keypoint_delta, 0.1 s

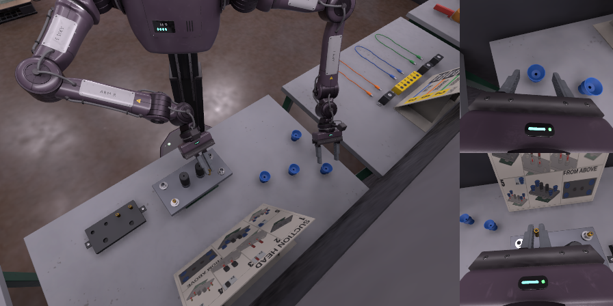R -27 740 336, 45 64 -63, -82 0 -58, 10. L 470 851 448, 18 65 -74, -97 0 -23, 68. Base. Camera 923, 6 88 48, 100 -6 0

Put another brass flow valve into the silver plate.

R531517528498498499516498509 L500500500 B500500500
